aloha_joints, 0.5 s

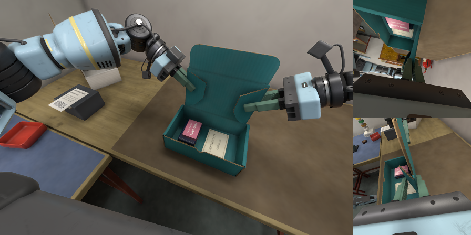R joints 129 58 -89 114 -60 44 -30, 516 -119 160, 20 79 -58, 97 -24 -1, 24. L joints 129 34 -91 81 -36 65 -67, 559 46 162, -20 -80 -57, 97 -23 -1, 5. Torso joints 318. Base. Head 13 48. Camera 218 17 396, 65 15 -75, 22 -98 0
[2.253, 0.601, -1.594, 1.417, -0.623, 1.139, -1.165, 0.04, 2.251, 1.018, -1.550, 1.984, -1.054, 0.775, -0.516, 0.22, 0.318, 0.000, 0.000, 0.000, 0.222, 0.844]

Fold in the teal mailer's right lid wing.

[2.253, 0.599, -1.595, 1.416, -0.622, 1.139, -1.166, 0.00, 2.341, 1.062, -1.571, 2.041, -1.107, 0.930, -0.420, 0.51, 0.318, 0.000, 0.000, 0.000, 0.223, 0.844]
